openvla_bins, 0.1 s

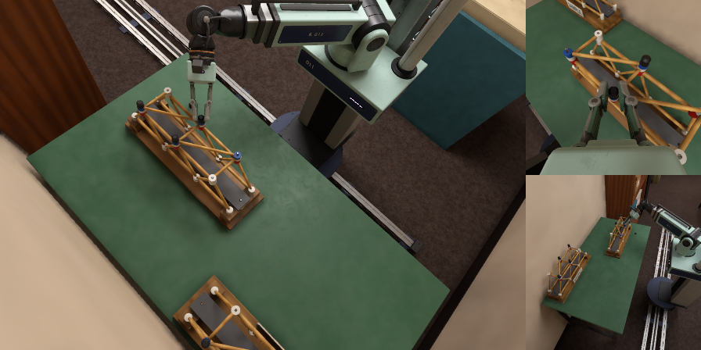R -164 -159 896, -6 96 26, -99 -3 -13, 16. Base. Camera 1012, 12 -38 -92

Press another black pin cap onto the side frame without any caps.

128 128 128 128 128 128 0 128 128 128
